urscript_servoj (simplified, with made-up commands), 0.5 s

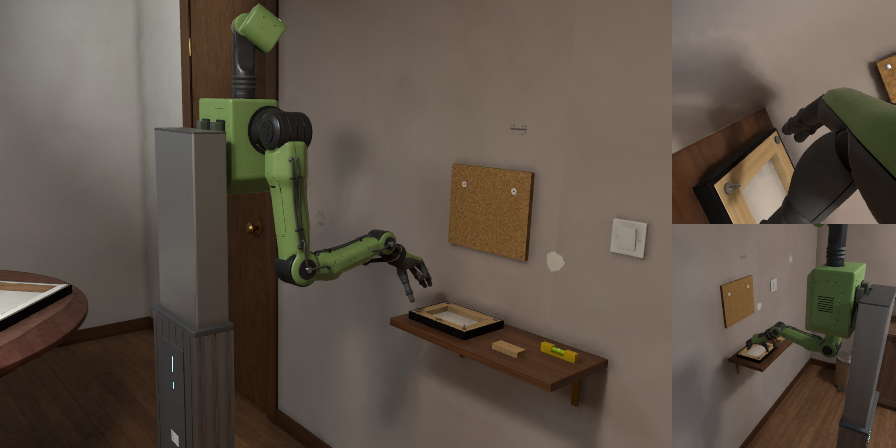R joints -2 4 104 -51 -28, 522 -203 968, 30 -34 -89, 91 39 15, 96, tips 15 -12 123, 24 104 125, 7 106 125, -10 40 66. Torso joints 898. Base. Camera -789 -1494 1517, 60 78 -19, 79 -61 2
servoj([-0.0271, 0.0664, 1.8099, -0.8827, -0.4919])
rq_move(0)
set_thumb([0.015, -0.012, 0.123])
set_index([0.024, 0.104, 0.125])
set_middle([0.007, 0.106, 0.125])
set_ring([-0.010, 0.040, 0.066])
set_torso([0.898])
set_base([0.000, 0.000, 0.0000])

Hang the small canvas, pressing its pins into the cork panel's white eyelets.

servoj([0.0232, 0.1174, 1.7810, -1.0281, -0.1295])
rq_move(80)
set_thumb([0.015, 0.009, 0.124])
set_index([0.024, 0.087, 0.125])
set_middle([0.007, 0.088, 0.125])
set_ring([-0.010, 0.040, 0.065])
